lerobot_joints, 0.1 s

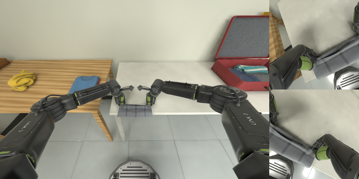R joints 76 27 -101 78 71 -60 59, 523 -103 21, -40 8 -91, 92 2 -40, 0, tips 12 50 120, 20 58 126, 4 59 126, -12 52 121, -28 54 109. L joints 65 26 -83 78 59 -70 58, 522 92 22, -39 -8 -92, -92 -1 39, 0, tips 18 -51 120, 26 -61 126, 4 -56 123, -12 -54 121, -28 -56 109. Torso joints 415. Base. Head 0 46. Camera 105 0 626, 69 0 -72, 0 -100 0
{"right_j1.pos": 76.2, "right_j2.pos": 26.8, "right_j3.pos": -100.9, "right_j4.pos": 77.8, "right_j5.pos": 71.4, "right_j6.pos": -59.7, "right_j7.pos": 59.1, "right_grip.pos": 0, "right_thumb_x.pos": 12.3, "right_thumb_y.pos": 49.5, "right_thumb_z.pos": 120.0, "right_index_x.pos": 20.3, "right_index_y.pos": 58.0, "right_index_z.pos": 125.6, "right_middle_x.pos": 3.8, "right_middle_y.pos": 59.1, "right_middle_z.pos": 125.6, "right_ring_x.pos": -12.5, "right_ring_y.pos": 51.7, "right_ring_z.pos": 121.3, "right_little_x.pos": -28.1, "right_little_y.pos": 54.2, "right_little_z.pos": 109.2, "left_j1.pos": 65.2, "left_j2.pos": 25.9, "left_j3.pos": -83.0, "left_j4.pos": 78.4, "left_j5.pos": 59.0, "left_j6.pos": -70.4, "left_j7.pos": 58.0, "left_grip.pos": 0, "left_thumb_x.pos": 17.7, "left_thumb_y.pos": -50.5, "left_thumb_z.pos": 119.9, "left_index_x.pos": 26.2, "left_index_y.pos": -60.6, "left_index_z.pos": 125.7, "left_middle_x.pos": 4.4, "left_middle_y.pos": -55.7, "left_middle_z.pos": 123.0, "left_ring_x.pos": -12.0, "left_ring_y.pos": -54.0, "left_ring_z.pos": 121.4, "left_little_x.pos": -27.8, "left_little_y.pos": -56.0, "left_little_z.pos": 109.5, "t1.pos": 415.5, "forward.pos": 0.0, "left.pos": 0.0, "turn_left.pos": 0.0, "pan.pos": 0.0, "tilt.pos": 45.9}

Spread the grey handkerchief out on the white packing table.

{"right_j1.pos": 76.2, "right_j2.pos": 27.0, "right_j3.pos": -101.0, "right_j4.pos": 78.1, "right_j5.pos": 70.3, "right_j6.pos": -59.2, "right_j7.pos": 59.8, "right_grip.pos": 0, "right_thumb_x.pos": 18.3, "right_thumb_y.pos": 69.5, "right_thumb_z.pos": 109.0, "right_index_x.pos": 19.3, "right_index_y.pos": 39.0, "right_index_z.pos": 117.6, "right_middle_x.pos": 4.7, "right_middle_y.pos": 48.6, "right_middle_z.pos": 120.9, "right_ring_x.pos": -12.5, "right_ring_y.pos": 52.7, "right_ring_z.pos": 121.3, "right_little_x.pos": -28.0, "right_little_y.pos": 54.2, "right_little_z.pos": 109.3, "left_j1.pos": 65.1, "left_j2.pos": 25.8, "left_j3.pos": -83.0, "left_j4.pos": 78.3, "left_j5.pos": 58.7, "left_j6.pos": -70.1, "left_j7.pos": 58.1, "left_grip.pos": 0, "left_thumb_x.pos": 18.7, "left_thumb_y.pos": -69.6, "left_thumb_z.pos": 108.9, "left_index_x.pos": 20.2, "left_index_y.pos": -40.6, "left_index_z.pos": 117.7, "left_middle_x.pos": 4.4, "left_middle_y.pos": -52.3, "left_middle_z.pos": 121.2, "left_ring_x.pos": -12.1, "left_ring_y.pos": -53.9, "left_ring_z.pos": 121.4, "left_little_x.pos": -27.7, "left_little_y.pos": -56.0, "left_little_z.pos": 109.5, "t1.pos": 415.5, "forward.pos": 0.1, "left.pos": 0.1, "turn_left.pos": 0.0, "pan.pos": 0.0, "tilt.pos": 45.8}
